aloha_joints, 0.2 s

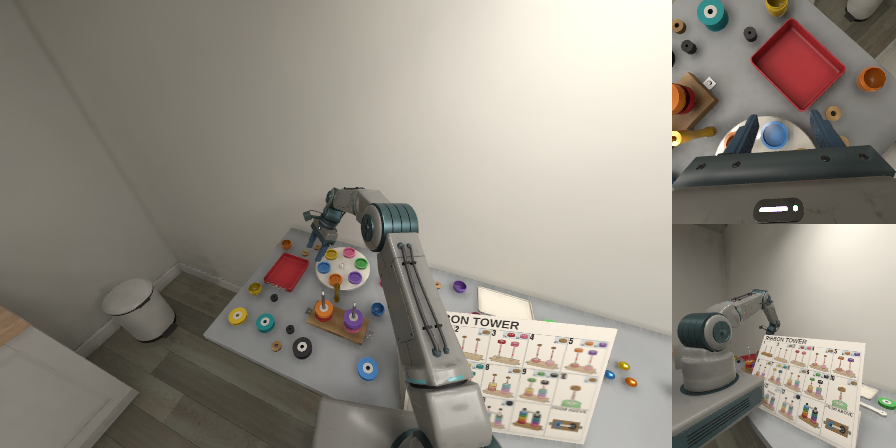R joints -16 64 11 58 18 67 69, 629 327 102, -27 37 -89, 82 57 -2, 68. Torso joints 610. Base. Camera 7 162 780, 75 10 -65, 13 -99 0
[-0.281, 1.108, 0.197, 1.012, 0.306, 1.172, 1.210, 0.62, 0.610, 0.000, 0.000, 0.000]

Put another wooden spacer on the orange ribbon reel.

[-0.313, 1.177, 0.168, 0.904, 0.349, 1.122, 1.360, 0.62, 0.610, 0.000, 0.000, 0.000]
